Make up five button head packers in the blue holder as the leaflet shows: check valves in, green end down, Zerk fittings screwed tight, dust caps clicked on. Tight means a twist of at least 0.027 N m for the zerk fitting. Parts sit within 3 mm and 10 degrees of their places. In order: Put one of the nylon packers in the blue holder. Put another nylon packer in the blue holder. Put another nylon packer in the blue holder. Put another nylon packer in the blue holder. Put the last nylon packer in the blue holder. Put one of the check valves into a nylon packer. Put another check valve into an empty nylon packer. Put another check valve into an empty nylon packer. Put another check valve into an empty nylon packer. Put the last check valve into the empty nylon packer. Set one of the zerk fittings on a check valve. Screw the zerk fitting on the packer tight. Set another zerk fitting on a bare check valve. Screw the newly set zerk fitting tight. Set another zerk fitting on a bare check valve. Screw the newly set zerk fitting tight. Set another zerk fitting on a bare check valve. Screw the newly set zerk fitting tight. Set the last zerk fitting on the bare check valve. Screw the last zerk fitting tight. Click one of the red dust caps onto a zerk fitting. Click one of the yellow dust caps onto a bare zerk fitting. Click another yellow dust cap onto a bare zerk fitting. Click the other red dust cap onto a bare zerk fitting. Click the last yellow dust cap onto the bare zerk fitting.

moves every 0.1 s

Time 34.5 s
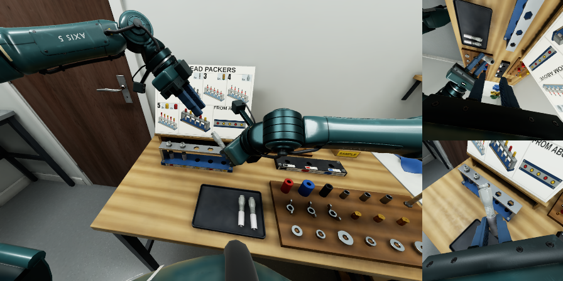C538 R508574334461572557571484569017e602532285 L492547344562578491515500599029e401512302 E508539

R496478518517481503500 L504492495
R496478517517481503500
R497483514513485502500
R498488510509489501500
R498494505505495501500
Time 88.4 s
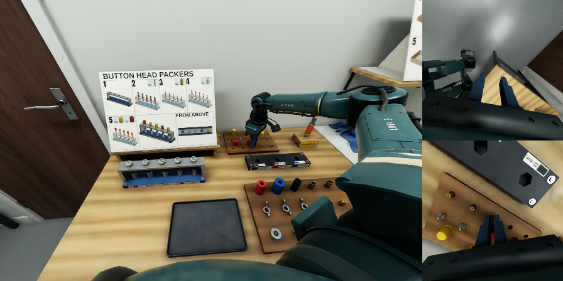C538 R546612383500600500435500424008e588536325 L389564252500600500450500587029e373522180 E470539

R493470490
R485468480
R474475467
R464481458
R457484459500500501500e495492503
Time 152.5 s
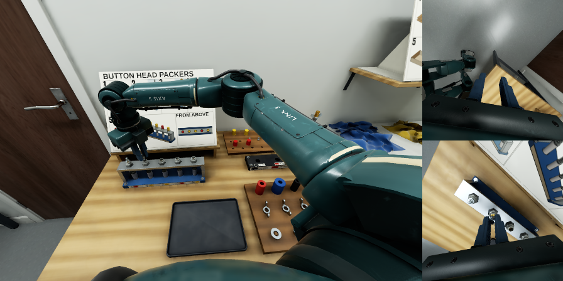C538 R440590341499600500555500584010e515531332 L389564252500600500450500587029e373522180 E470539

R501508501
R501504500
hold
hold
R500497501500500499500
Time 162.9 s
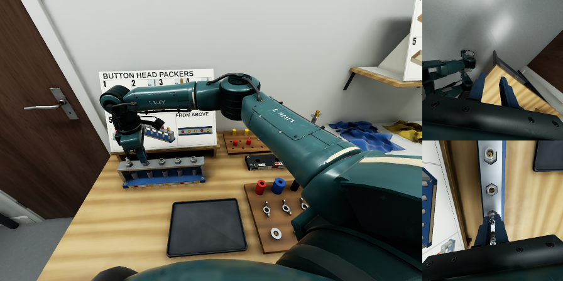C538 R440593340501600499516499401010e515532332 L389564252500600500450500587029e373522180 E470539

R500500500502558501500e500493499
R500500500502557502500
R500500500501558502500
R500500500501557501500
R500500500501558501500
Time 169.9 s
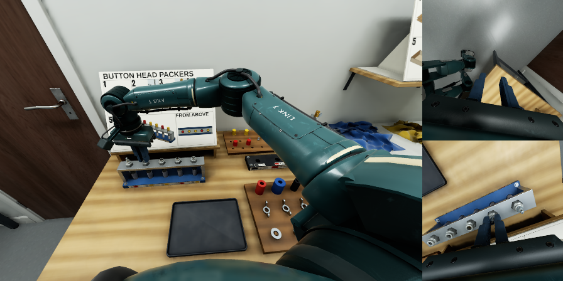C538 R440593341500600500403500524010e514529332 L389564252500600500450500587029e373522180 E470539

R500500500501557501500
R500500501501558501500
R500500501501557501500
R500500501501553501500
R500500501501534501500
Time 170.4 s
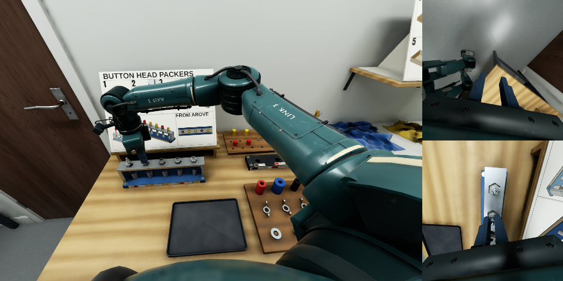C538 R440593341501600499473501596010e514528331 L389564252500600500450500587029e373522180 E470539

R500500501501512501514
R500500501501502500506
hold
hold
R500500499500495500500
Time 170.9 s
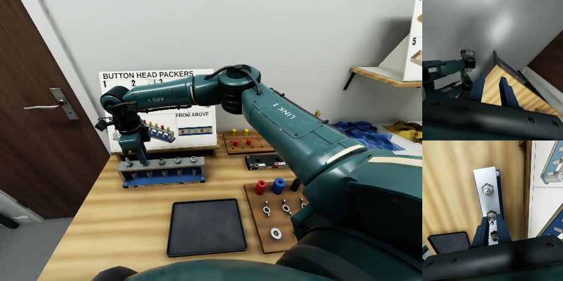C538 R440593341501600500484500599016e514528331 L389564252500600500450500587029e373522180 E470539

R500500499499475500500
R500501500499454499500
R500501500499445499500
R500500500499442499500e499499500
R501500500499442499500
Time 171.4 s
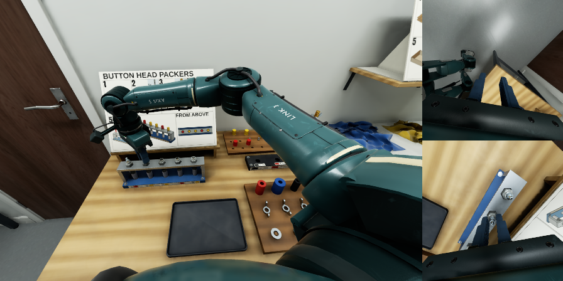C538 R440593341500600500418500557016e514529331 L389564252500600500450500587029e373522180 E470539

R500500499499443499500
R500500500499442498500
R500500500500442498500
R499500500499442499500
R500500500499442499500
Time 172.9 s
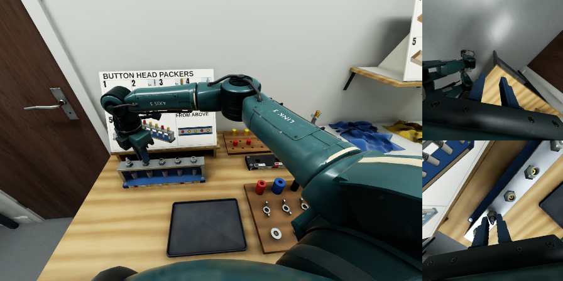C538 R440593341500600500589500454016e515533332 L389564252500600500450500587029e373522180 E470539

R500500500499443498500
R500499500499443498500
R499500500499442499500
R500500500499446499490
R500500500499467499500
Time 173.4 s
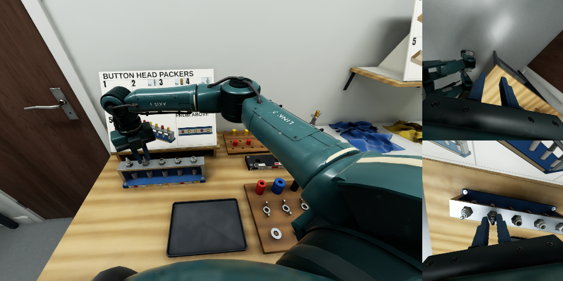C538 R440593341500600500583500555016e515534332 L389564252500600500450500587029e373522180 E470539

R500500500500488499500
R500500500500498500500
hold
hold
R500500500500525500500
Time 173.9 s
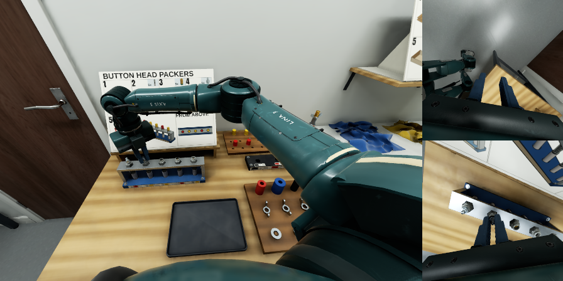C538 R440593341500600500577500564010e515534332 L389564252500600500450500587029e373522180 E470539

R500500500501549501500
R500500500501557501500e501496500
R500500500501556501500
R500500500502558501500
R500501500502558501500
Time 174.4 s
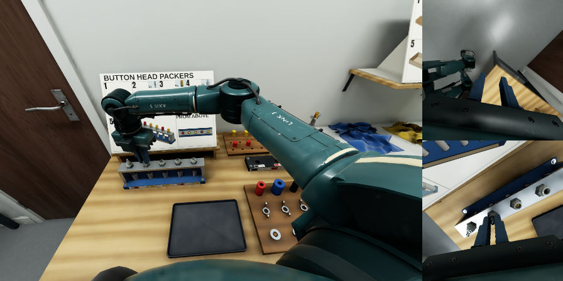C538 R440595341501600500595499468010e515535332 L389565252500600500450500587029e373523180 E470539

R500500500501557502500
R500500500501558502500
R500500500501558501500e500495499
R500500500501558501500
R500500500502558501500
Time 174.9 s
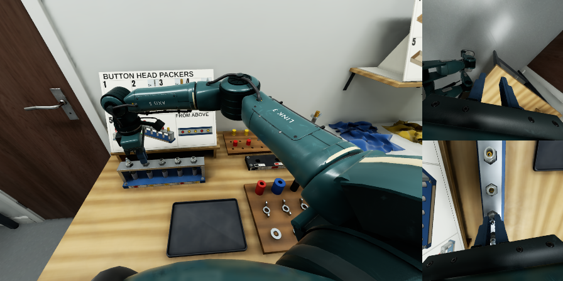C538 R440594341500600499515499401010e515532332 L389564252500600500450500587029e373522180 E470539

R500500500501557501500
R500500500501557501500
R500500500502558501500
R500500500502558501500
R500500500501558502500
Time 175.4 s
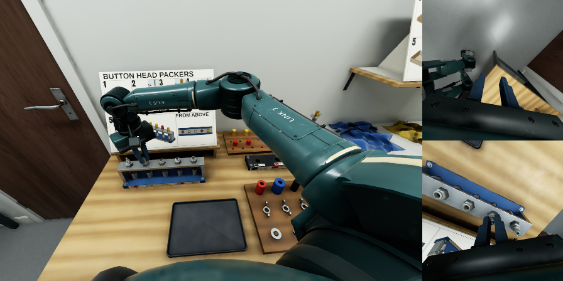C538 R440594340501600500427500432010e514531332 L389564252500600500450500587029e373522180 E470539

R500500500501558502500
R500499500501557501500
R500499500501557501500e498494499
R500500500501558501500
R500500500501557501500
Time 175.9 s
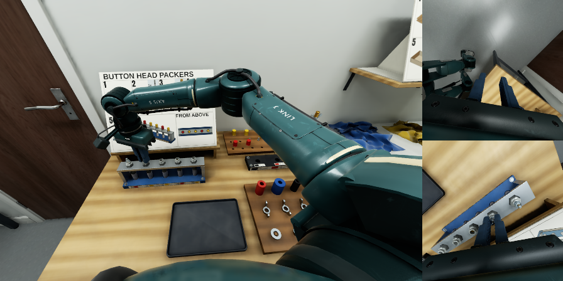C538 R440594340500600500410500544010e514530332 L389564252500600500450500587029e373522180 E470539

R500500501501557501500
R500500501501557501500
R500499501501554501500
R500499501501534501500
R500500501501512501515
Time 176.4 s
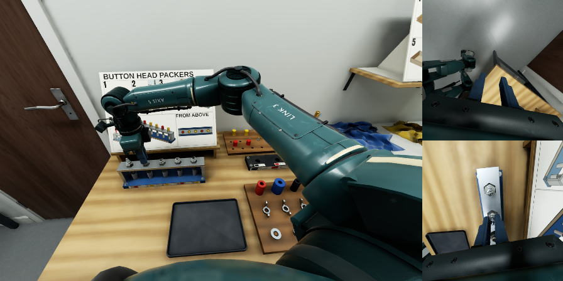C538 R440594340501600499479501598010e514528331 L389564252500600500450500587029e373522180 E470539

R500500501501502500506
hold
R500500499
R500500499500496500500
R500500500499476500500
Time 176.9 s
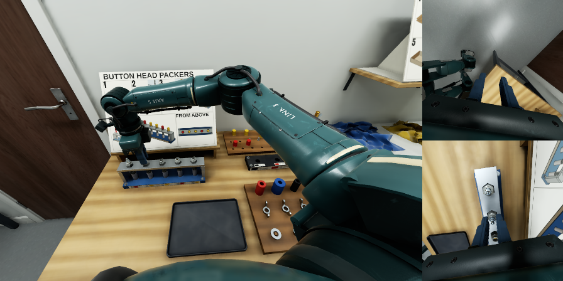C538 R440594341500600500482500598016e514528331 L389564252500600500450500587029e373522180 E470539

R500500500499454499500
R500500500499445499500
R500500500499443499500
R500500500499443498500
R500500500499442498500
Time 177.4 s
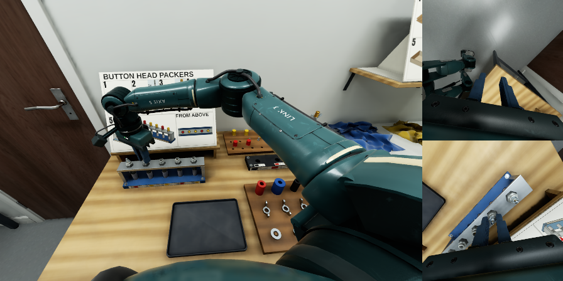C538 R440594341501600500408501538016e514530332 L389564252500600500450500587029e373522180 E470539

R500500499499442499500
R500500500499443499500
R500500500499443499500
R500501500499442499500
R500501500499442499500
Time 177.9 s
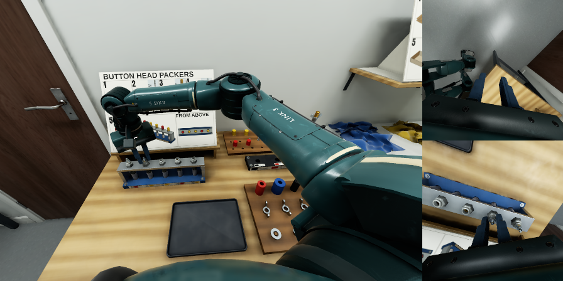C538 R440594341500600500424500435016e515532332 L389564252500600500450500587029e373522180 E470539

R500500500499444499500
R500499500499443499500
R500500500499443499500
R500500500499443499500
R500500500499442499500
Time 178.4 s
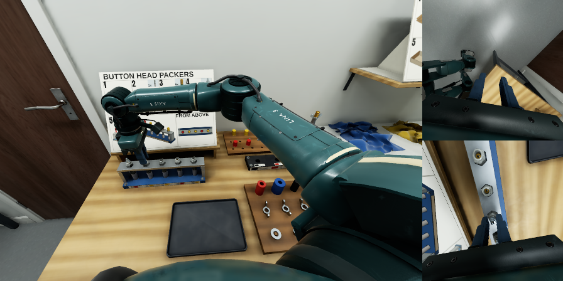C538 R440594341500600500521500402016e515533332 L389564252500600500450500587029e373522180 E470539

R500500500499442498500
R500500499499442498500
R499500499499442499500
R500500500499443499500
R500500500499443499500
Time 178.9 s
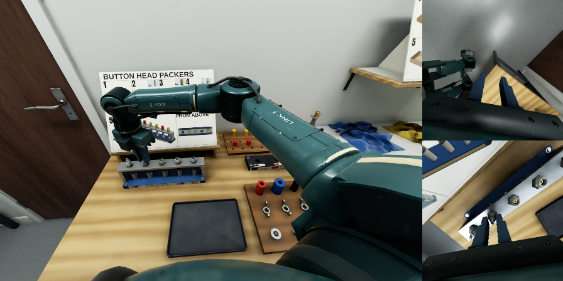C538 R440594341500600500597500474016e515534332 L389564252500600500450500587029e373522180 E470539

R500500500499442499500
R500500500499443499500
R500500500499447498490
R500500500499467499500
hold
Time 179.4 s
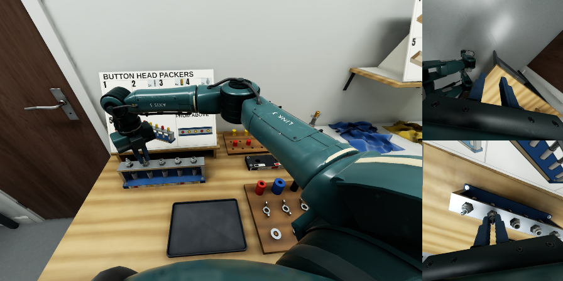C538 R440594341500600500580500560011e515535332 L389564252500600500450500587029e373522180 E470539

hold
hold
hold
R500501500501524500500
R500501500501548501500e499496500
R500501500501556501500 Le500501500
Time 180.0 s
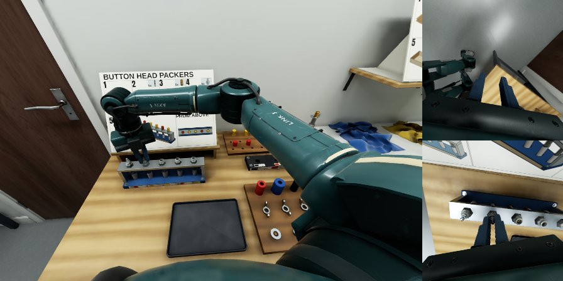C538 R440594341500600500595500532010e515535332 L389565252500600500450500587029e373522180 E470539

R500501500501557501500e500496499
R500500500501557501500
R500501500501558501500
R500501500501557502500
R500501501502557501500
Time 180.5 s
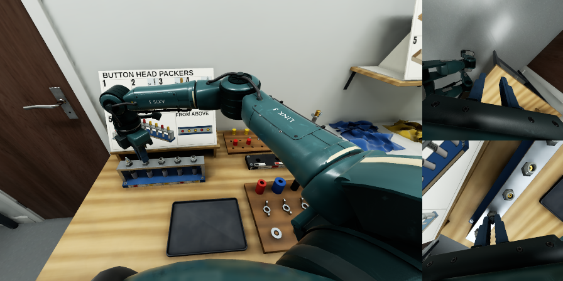C538 R440593340500600499579499439010e515532332 L389563252500600500450500587029e373522180 E470539

R500500501501557501500
R500500500501557501500
R501501500501557501500
R500501500502558501500
R500501500502557501500
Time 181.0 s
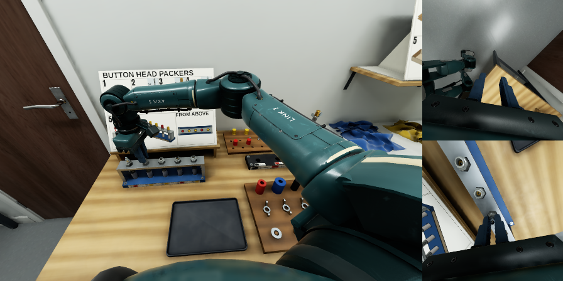C538 R440593341501600500472500404010e514531332 L389563252500600500450500587029e373522180 E470539

R500500500501557501500
R501500500501558502500
R500500500501558501500
R500500500501557501500
R500500500501556501500
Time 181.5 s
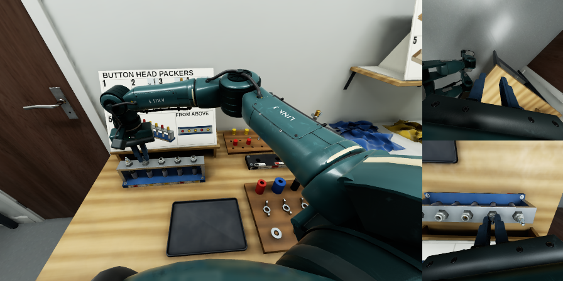C538 R440593341500600500402500480010e514530332 L389563252500600500450500587029e373522180 E470539

R500500500501547501500
R500500500501535501500
R500500500501519500500
R500500500500507500500
hold
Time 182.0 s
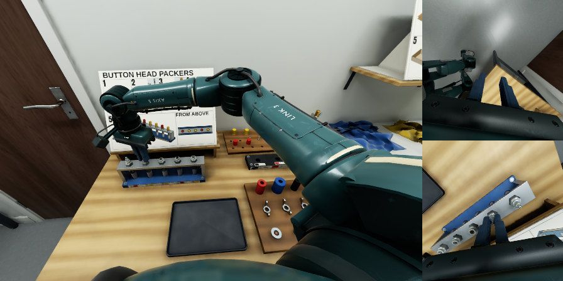C538 R440593341500600500406500533011e515529332 L389563252500600500450500587029e373522180 E470539

hold
R500500500500500500515
R500500500500500500507
hold
hold
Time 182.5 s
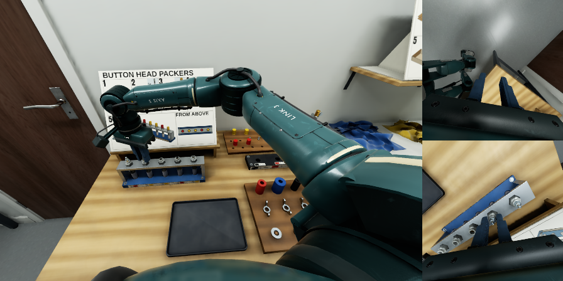C538 R440593341500600500406500533017e515529332 L389563252500600500450500587029e373522180 E470539

R500495500500499500500
R500485500500498500500
R508479501500492500500
R522480502500482499500
R537485504499472499500
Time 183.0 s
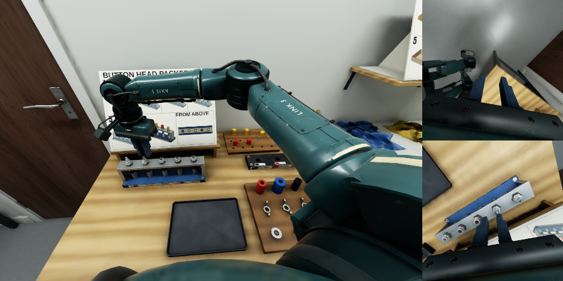C538 R445585341500600500402500519017e520525333 L389563252500600500450500587029e373522180 E470539

R551493506499464499500e551493513
R559498509499460499500
R561499511498458499500
R560500513498458499500
R560501516499457499500
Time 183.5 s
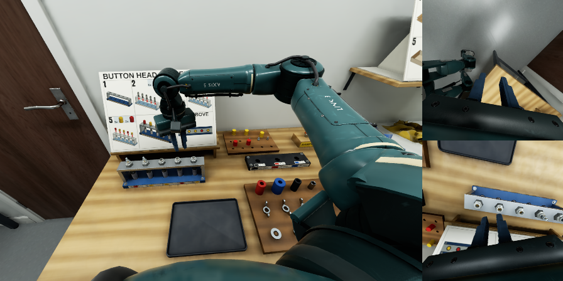C538 R475583346500600500415500448017e550526337 L389564252500600500450500587029e373522180 E470539

R561504519499456499500
R560508520498456499500
R557513522499457499500
R555516525499457499500e541508485
R552517528499457499500
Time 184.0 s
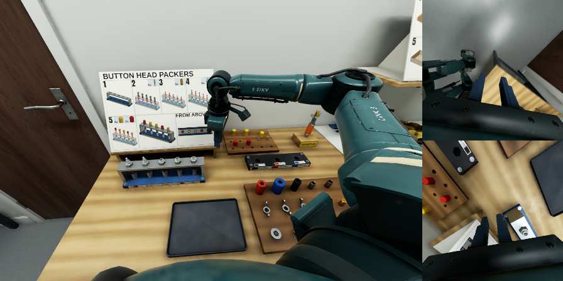C538 R504588356499600500472500404017e578531330 L389564252500600500450500587029e373522180 E470539

R551518531499456499500
R548518533499457499500
R547516538499457499500
R543515542499457500500
R537513547500458500500
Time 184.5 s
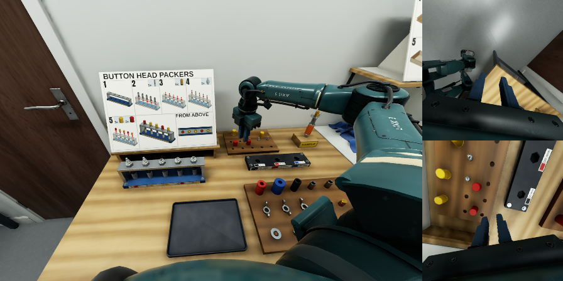C538 R534598378500600499557499418017e587536326 L389564252500600500450500587029e373522180 E470539

R529512545500463500500
R523512539500468499500
R514514527501478499500
R507518515501488500500
R502515506
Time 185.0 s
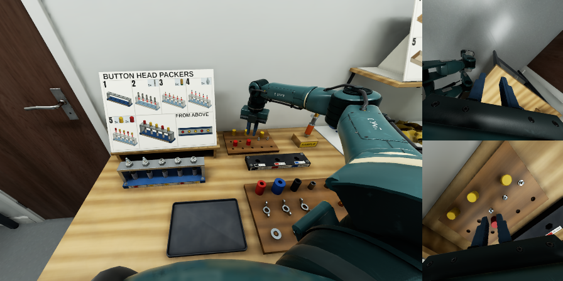C538 R545606395500600499589500455017e580539330 L389564252500600500450500587029e373522180 E470539

R500507502
hold
hold
R499500500
R499500500500499500500
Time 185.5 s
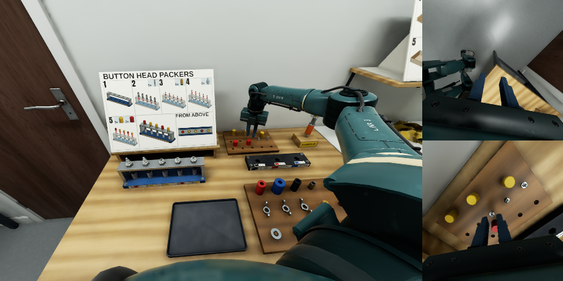C538 R545608396500600500590500455017e579540330 L389564252500600500450500587029e373522180 E470539

R499501500
R500505500
R500510501e496500503
R500512501
R500511501
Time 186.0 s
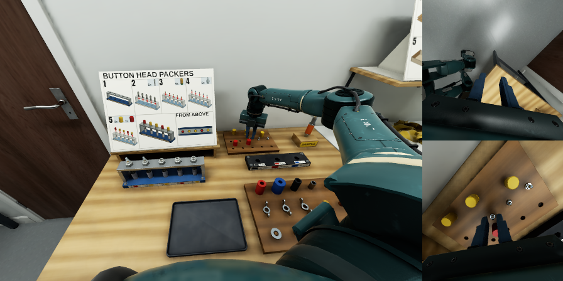C538 R545612396500600500590500456017e578540330 L389564252500600500450500587029e373522180 E470539

R500512500
R500510500
R500506500
hold
hold
R500500500500500500489
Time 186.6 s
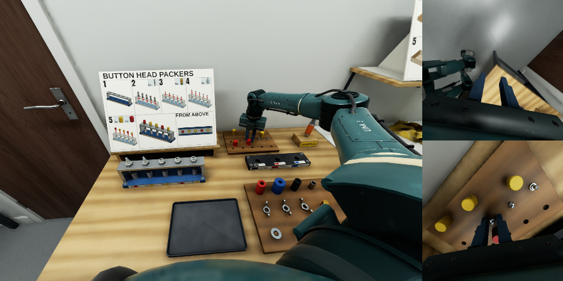C538 R545616396500600500590500456017e577542331 L389564252500600500450500587029e373522180 E470539

hold
hold
hold
hold
hold
R500490500
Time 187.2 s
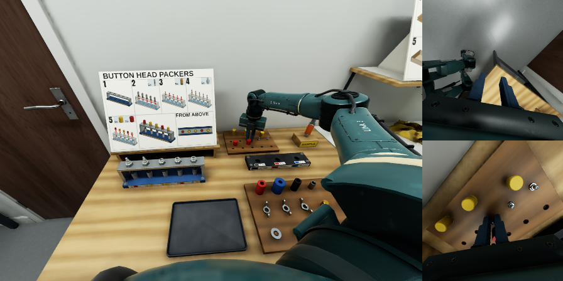C538 R545615396500600500590500456010e577542331 L389564252500600500450500587029e373522180 E470539

R499480498
R495472491
R489469481
R481476468
R472485456500499500500
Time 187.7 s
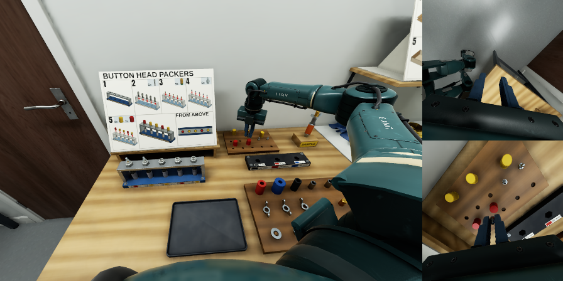C538 R539601385500600501590500456010e584537327 L389564252500600500450500587029e373522180 E470539

R465489454499495500500
R461488456499490500500
R456487460499482500500e491492505
R454486465499475500500
R451485468499468500500
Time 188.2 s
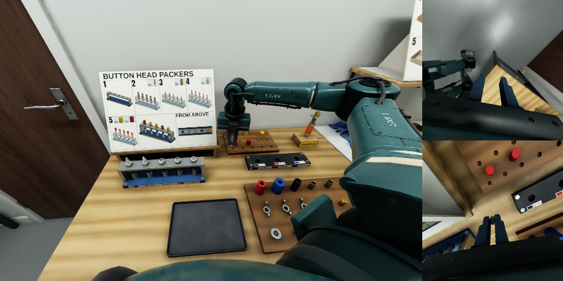C538 R516594363501600501599499488010e583534328 L389564252500600500450500587029e373522180 E470539

R449485470499463500500
R448485473499461500500
R446486475499460500500
R445490477499460500500e453492513
R444494480499461500500e451492510
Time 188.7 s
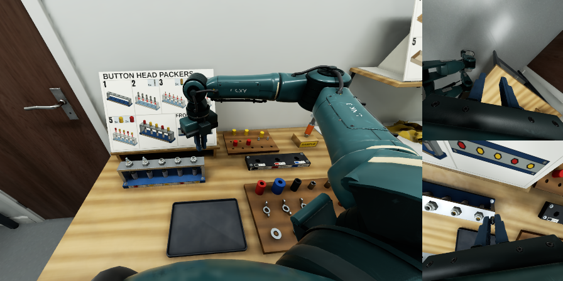C538 R486587349501600500581500559010e563530336 L389564252500600500450500587029e373522180 E470539

R444499483500462500500
R444502485500464500500
R448504488500470500500
R455503491500479500500
R465502494500486500500
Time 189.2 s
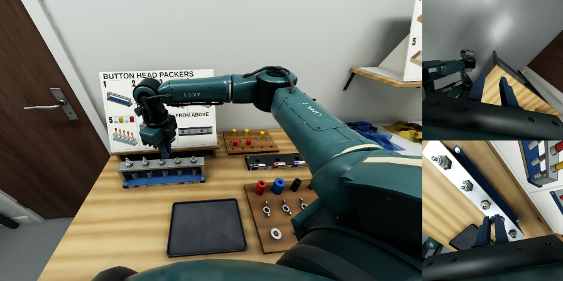C538 R458589342501600499538500593010e535530337 L389564252500600500450500587029e373522180 E470539

R477501496500492501500
R490501498500497501500
R497501500
hold
hold
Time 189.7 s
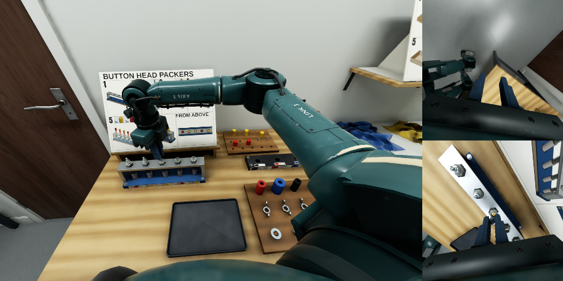C538 R454589341500600499533500594010e529531336 L389564252500600500450500587029e373522180 E470539

R501504501
R502507502
R501508502
R500507501
R500504500
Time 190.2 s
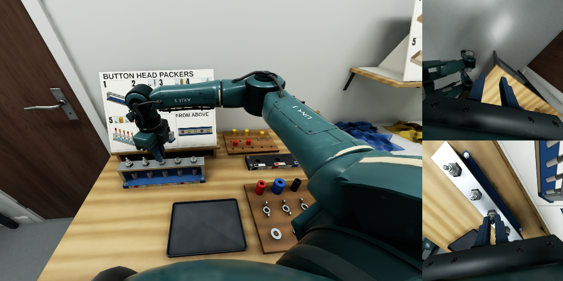C538 R454592342500600499533500594010e529533336 L389564252500600500450500587029e373522180 E470539

hold
hold
R500501500500503500500
R500501500501520500500
R500501500501538500500
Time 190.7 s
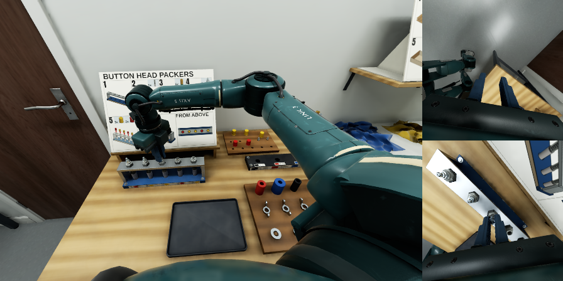C538 R454593342500600500552500585010e529533337 L389564252500600500450500587029e373522180 E470539

R500502500501545501500
R500502500501546501500
R500501500501547501500
R500501500501547501500
R500501500501547501500
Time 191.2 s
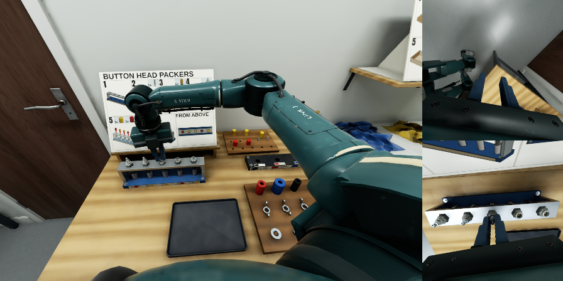C538 R454593342500600500599500514010e529533336 L389564252500600500450500587029e373522180 E470539

R500501500501547501500
R500501500501547501500
R500501500501547501500
R500501500500547501500
R500501500500547501500
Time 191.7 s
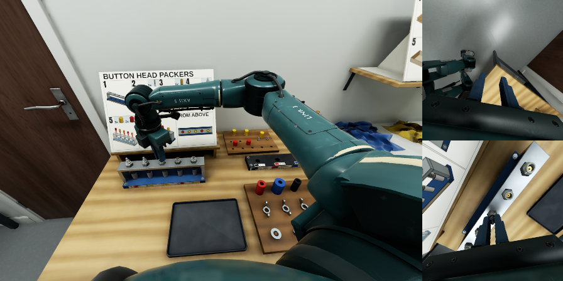C538 R454593342500600499573499431010e529532336 L389564252500600500450500587029e373522180 E470539

R501500500501546501500
R501500500501547501500
R500501500501547501500
R500501500501546500500
R500501500501547500500
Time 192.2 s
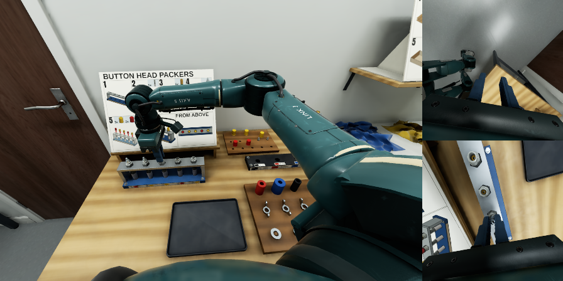C538 R454593342500600500493500400010e529532336 L389564252500600500450500587029e373522180 E470539

R501501500501547501500
R501500500501547501500
R500500500501546500500
R500501500501547500500
R500501500501547501500
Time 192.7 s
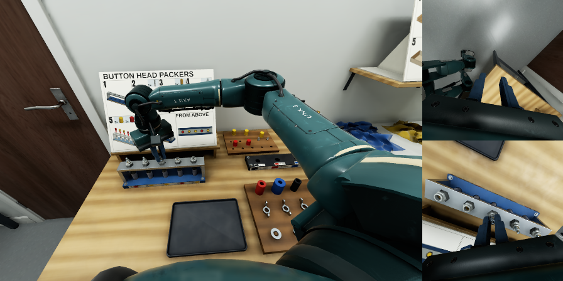C538 R454593342500600500418500443010e529532336 L389564252500600500450500587029e373522180 E470539

R501500500501547501500
R501501500501546501500
R500500500501546501500
R500501500501547500500
R500501500500548500500
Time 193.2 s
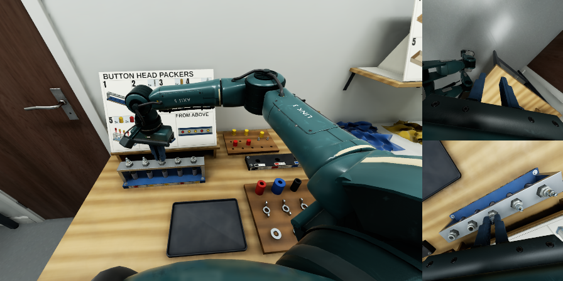C538 R454593342500600500404500528010e529532336 L389564252500600500450500587029e373522180 E470539

R500500500500541501500
R500500500501528501500
R500500500501518500500
R500501500500515500500
R500501500500515500500
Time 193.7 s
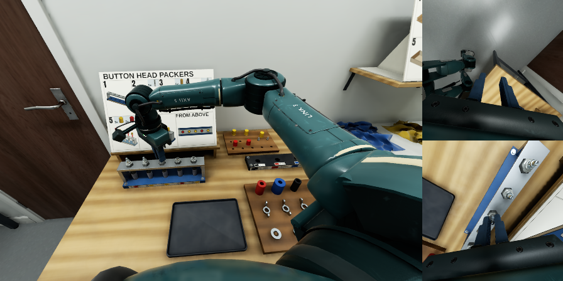C538 R454593342500600500427500568010e529531336 L389564252500600500450500587029e373522180 E470539

R500501500500515500500
R500500500500515500500
R500501500501521500500
R500501500501533501500
R500501500501538501500
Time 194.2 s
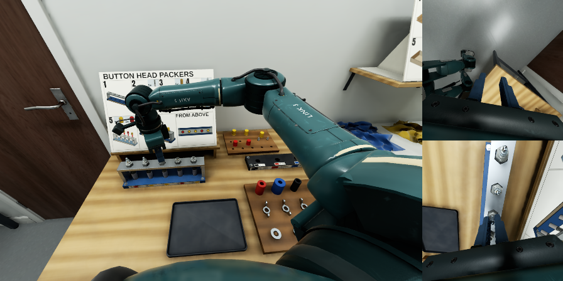C538 R454593342500600500465500594010e529531336 L389564252500600500450500587029e373522180 E470539

R500500500500525501500
R500500500500508500500
hold
hold
R500501500500500500515
